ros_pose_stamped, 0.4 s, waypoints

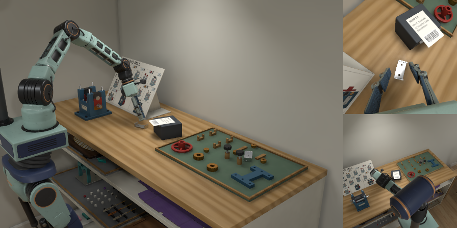R 599 87 61, 14 -38 -92, -63 -74 21, 62. Base. Camera -521 -1541 830, 59 72 -36, 77 -63 -1
pose: {position: {x: 0.5990, y: 0.0872, z: 0.0608}, orientation: {x: 0.925, y: -0.320, z: 0.128, w: 0.159}}
gripper: {position: 0.0622}
base: {forward: 0.0000, left: 0.0000, turn_left: 0.000}

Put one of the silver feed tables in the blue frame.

pose: {position: {x: 0.6068, y: 0.0884, z: 0.0607}, orientation: {x: 0.992, y: -0.077, z: 0.041, w: 0.093}}
gripper: {position: 0.0707}
